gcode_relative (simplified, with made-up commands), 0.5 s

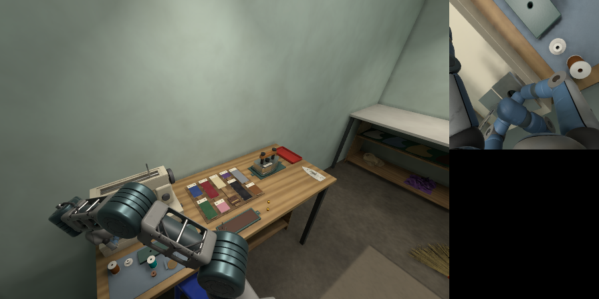R 609 326 96, 22 -16 -96, -9 98 -19, 82, tips 0 -125 137, 6 0 145, 0 -24 99, -11 0 149. Base. Camera 20 123 803, 75 -38 -54, -45 -89 0

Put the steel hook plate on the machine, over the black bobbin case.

G91 G1 X5.8 Y0.4 Z-5.3 A0.6 B-3.1 C1.0 S81.7
